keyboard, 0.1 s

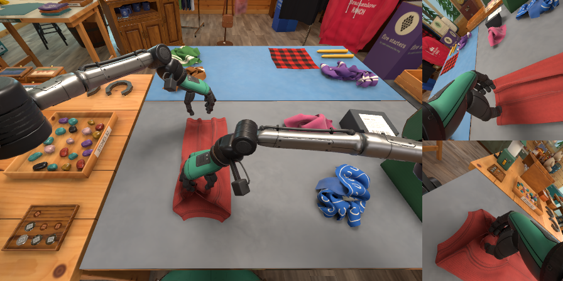R -32 471 226, 0 100 0, -100 0 -2, 28, tips 15 26 124, 21 68 126, 4 68 125, -13 69 122, -28 71 109. L -38 409 484, 0 100 0, -97 0 -26, 44, tips 15 -17 124, 21 -76 126, 4 -76 126, -12 -77 121, -28 -79 109. Base. Head 0 43. Camera 498, 0 76 65, 100 0 0

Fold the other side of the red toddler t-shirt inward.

R> x7 thumb 0 2 0 index 0 -2 0 middle 0 -1 0 ring 0 -1 0 little 0 -1 0
